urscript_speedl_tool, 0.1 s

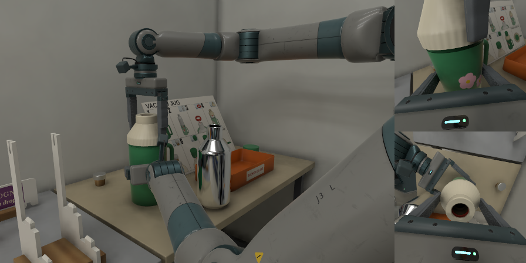R -144 190 832, 0 100 0, -76 0 65, 115. L -150 296 850, -32 24 92, 95 0 33, 109. Camera 387, 0 21 98, 100 0 0

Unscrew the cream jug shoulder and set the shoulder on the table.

speedl(in_tool([-0.010, 0.002, -0.001, -0.01, 0.00, -2.01]), a=5) # right
rq_move(46) # right
speedl(in_tool([0.000, 0.001, 0.000, 0.00, 0.00, 0.00]), a=5) # left
rq_move(58) # left
